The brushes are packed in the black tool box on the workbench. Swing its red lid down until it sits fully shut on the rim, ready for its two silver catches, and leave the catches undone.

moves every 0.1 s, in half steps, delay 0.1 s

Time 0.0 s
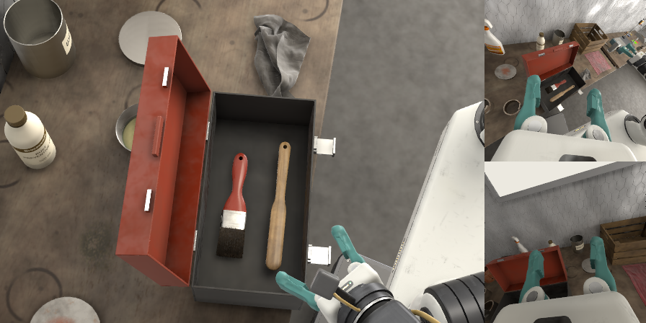C567 R532737439401507513512497599072e612675387 L526717312451550571577487562072e595740231

hold
R501494502 L500494500
R501482502e500482500 L500480500e500482500
R500464500e500464500 L502464501e500464500
R500448500e501452498 L501450502e500450500
R502444501e504452493 L501444502e496448499
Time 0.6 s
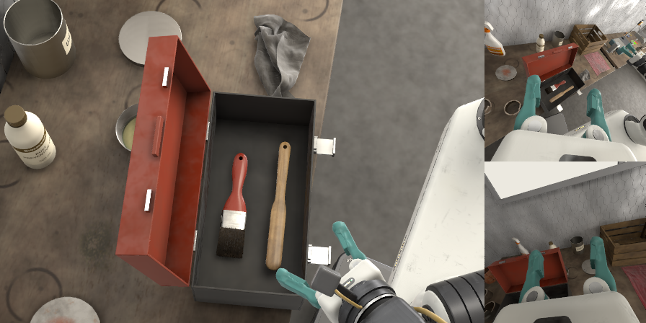C567 R532730439401507513512497599072e612670387 L526711312451550571577488562072e595734231

R502446501e504454493 L502444501e496448499
R500454500e501456498 L502452501e500454500
R500458500e499456502 L500458500e502458501
R499460502e497456505 L499462502e502460501
R500470500e493458511 L499470502e504468501
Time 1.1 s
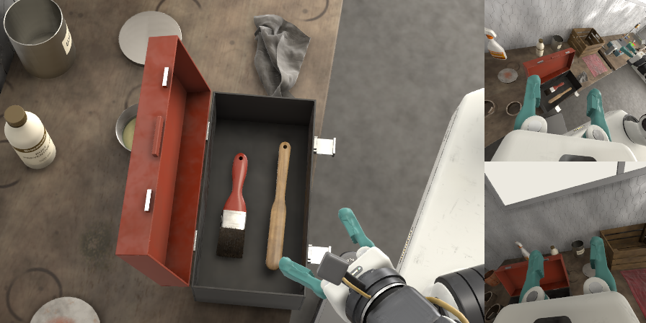C567 R532719439401507513512497599072e613661386 L526700312451550571577488562072e595724231

R501486502
hold
hold
hold
hold
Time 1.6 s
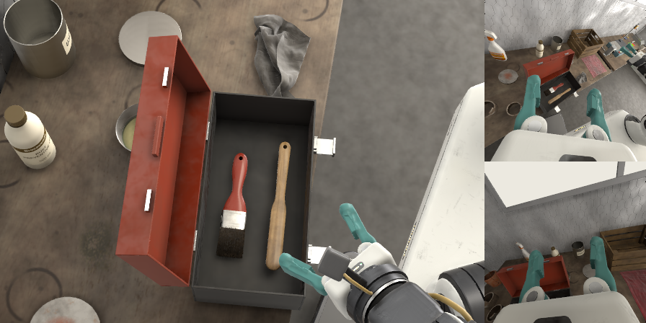C567 R532717439401507513512497599072e612655387 L526697313451550571577487562072e595720231

L499500504498500501460
L485508517490504506460e464492494
L468522533481510509460e424490490
L448536554477512510500e404470495
L432548569474512512476
L427554578474512512500
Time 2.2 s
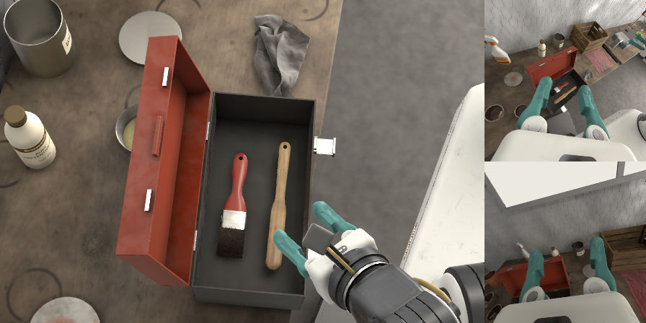C567 R532717439401507513512497599072e612655387 L519702320452556568582500558032e579714231

L429556578475512514500
L434556577475512514500
L435558574475512514500
L437562574475512514500e422422560
L437564574475512514500e423426570
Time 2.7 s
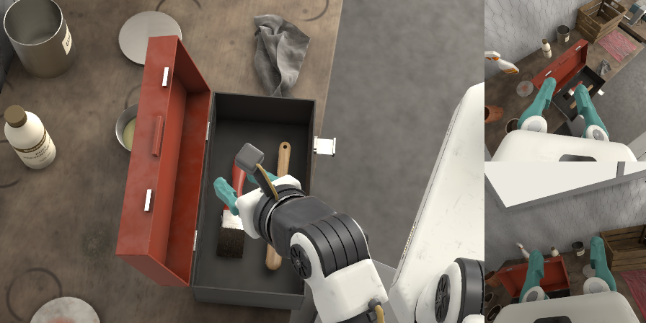C567 R532717439401507513512497599072e612655387 L501717339453565560587520546030e558694241

L441566573476512512500e424434581
L443570572476512512500e425448587
L448574569475512514500e432452598
L453578566475512514500e436464601
L460582564474512514500e436484601
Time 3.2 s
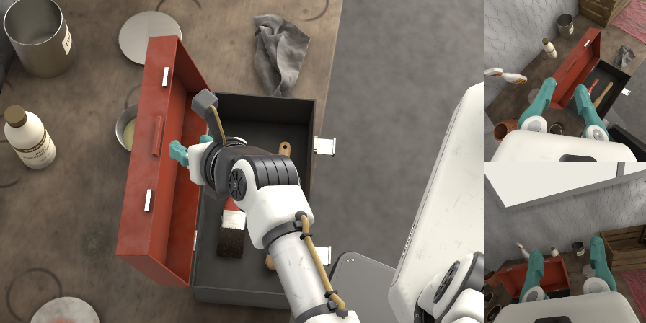C567 R531717439401507513512497599072e612655387 L486735358453572551588537530030e540682263

L467588560474512514500e435506596
L479596554475512514500e437522587
L489600547475512514500e443534580
L501588534476512512500
L509568519476510512500
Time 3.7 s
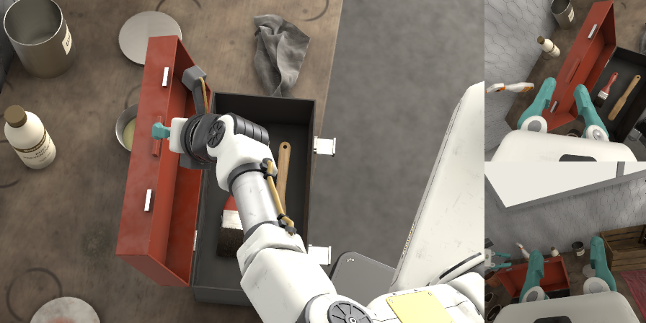C567 R531717439401507513512497599072e612655387 L479756371450576541586550513030e527685280

L511538507485506508500
L506514500493502504500
hold
hold
hold
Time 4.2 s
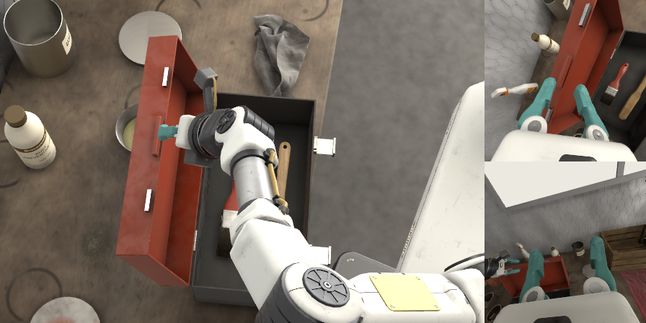C567 R532717439401507513512497599072e612655387 L480765374447577535583555503030e523688288

hold
hold
hold
hold
L486524507490506506500
L469550516481512509500
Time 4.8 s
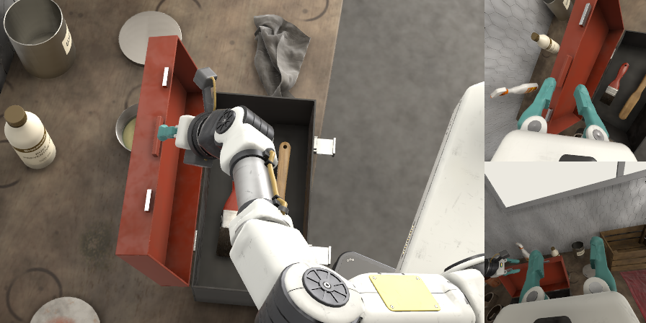C567 R532717439401507513512497599072e612655387 L480766374447578535583556502030e523689289

L458564524483510508500
L456562523
L469546516
L485524508
L508504502502502501500
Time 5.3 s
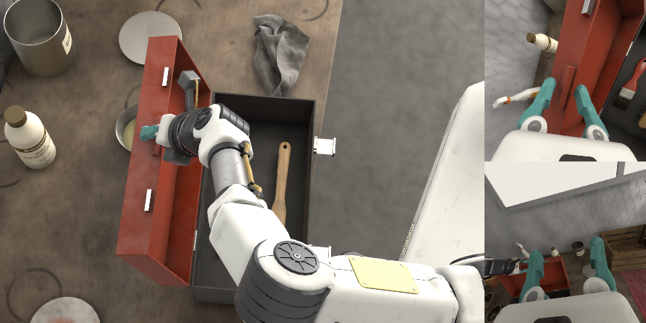C567 R531717439401507513512497599072e612655387 L470780379446578530581558493030e517699298

L524494496506504500500
L547484496511506499500
L566480495515510498500e507488460
L588480495519514497500e508492448
L603484493523518500500e505510437
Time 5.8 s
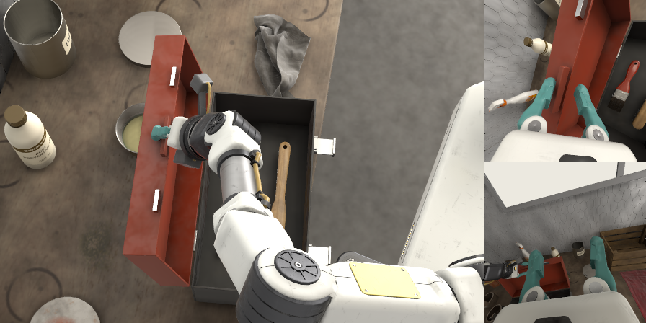C567 R531717439401507512512497599072e612655387 L480777378448576539581558493030e519697290

L612496493523518508500
L614508493522518516500
L611520495522518525500
L605528495520516526500
L597536495516512525500
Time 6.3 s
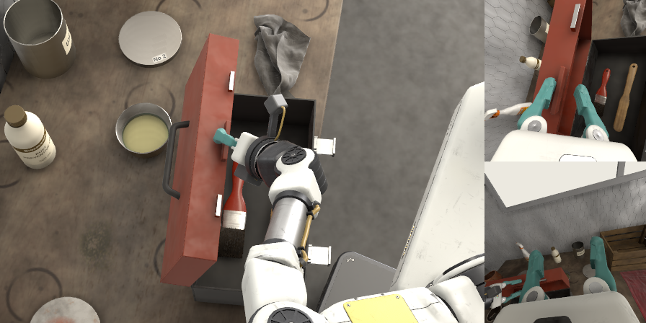C567 R532717439401507512512497599072e612655387 L507778377448560560572569493030e517710279

L586540496511510522540
L576542496509508521540
L568546495506504522540
L560548493504502522540
L555552494502500523540
